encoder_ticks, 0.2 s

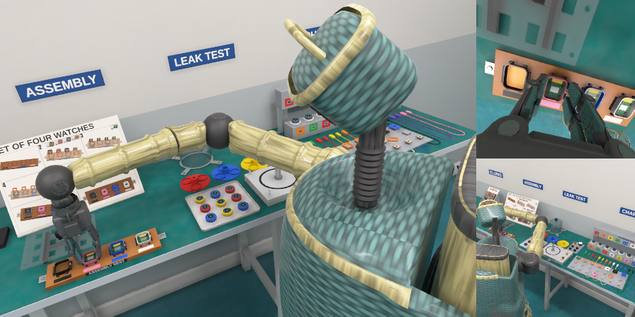R joints 96 5 92 83 95 95 -72, 723 223 824, 0 -2 -100, -49 -87 1, 39. Torso joints 417. Base. Camera -88 483 1459, 57 -67 -49, -79 -60 -11
3141,2110,3100,2995,3133,3124,1224,39,417,0,0,2048

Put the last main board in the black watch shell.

3149,2132,3105,3017,3142,3131,1225,39,417,0,0,2048
